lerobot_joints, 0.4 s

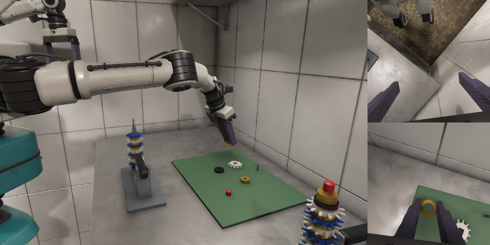R joints 97 48 -116 57 85 -58 -128, 649 -518 925, 34 -26 -90, -61 -79 0, 33. L joints 126 26 -94 87 122 -103 64, 427 107 1200, 0 0 -100, 0 100 0, 128. Torso joints 389. Base. Camera -247 -697 1272, 88 38 -29, 39 -92 -1
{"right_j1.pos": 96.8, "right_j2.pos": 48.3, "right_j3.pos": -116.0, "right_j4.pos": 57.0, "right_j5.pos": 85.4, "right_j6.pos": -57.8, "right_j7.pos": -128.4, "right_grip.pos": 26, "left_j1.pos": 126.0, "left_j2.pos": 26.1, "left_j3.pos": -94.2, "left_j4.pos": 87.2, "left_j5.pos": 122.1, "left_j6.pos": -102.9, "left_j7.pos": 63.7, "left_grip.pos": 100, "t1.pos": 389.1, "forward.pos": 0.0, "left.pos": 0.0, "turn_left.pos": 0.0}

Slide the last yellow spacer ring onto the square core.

{"right_j1.pos": 108.2, "right_j2.pos": 54.5, "right_j3.pos": -118.1, "right_j4.pos": 81.8, "right_j5.pos": 77.7, "right_j6.pos": -70.9, "right_j7.pos": -104.8, "right_grip.pos": 22, "left_j1.pos": 126.0, "left_j2.pos": 26.1, "left_j3.pos": -94.2, "left_j4.pos": 87.2, "left_j5.pos": 122.1, "left_j6.pos": -102.9, "left_j7.pos": 63.7, "left_grip.pos": 100, "t1.pos": 389.2, "forward.pos": 0.0, "left.pos": 0.0, "turn_left.pos": 0.0}
